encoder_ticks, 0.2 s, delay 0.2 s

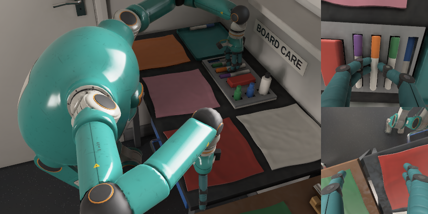R joints 88 102 -49 135 104 -86 -40, 370 -300 870, -1 0 -100, -13 99 0, 126, tips 0 -75 146, 12 74 147, -12 74 147. L joints 95 82 -60 102 -86 90 154, 520 316 833, -1 0 -100, -37 93 0, 12, tips 0 15 145, 12 -14 146, -12 -15 146. Torso joints 354. Base. Camera 306 -811 1622, -6 73 -68, 100 7 -1
3045,3213,1487,3582,3233,1065,1598,126,0,-75,146,12,74,147,-12,74,147,3124,2984,1365,3206,1068,3073,3803,12,0,15,145,12,-14,146,-12,-15,146,354,0,0,2048

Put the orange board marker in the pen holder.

3045,3213,1487,3582,3233,1066,1598,126,0,-75,146,12,74,147,-12,74,147,3124,2985,1366,3206,1068,3074,3803,14,0,17,145,12,-17,147,-12,-16,146,354,0,0,2048
